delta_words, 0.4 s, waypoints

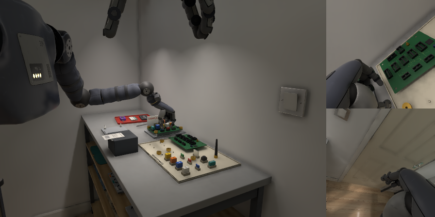R -9 -40 304, 0 100 0, 100 0 6, 96, tips 15 -12 123, 21 106 124, 4 106 125, -13 107 122, -28 104 102. L 19 332 1084, -2 100 0, -93 -1 -38, 19, tips 15 -23 124, 15 -70 125, 6 -44 75, -10 -40 66, -21 -39 60. Base. Camera 414, 0 21 98, 100 0 0

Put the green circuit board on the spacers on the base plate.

R right 0 tipaway 0 L right 87 down 12 near 43 ccw 4 tipright 1t500500500i500500500m500500500r500500500l500500500
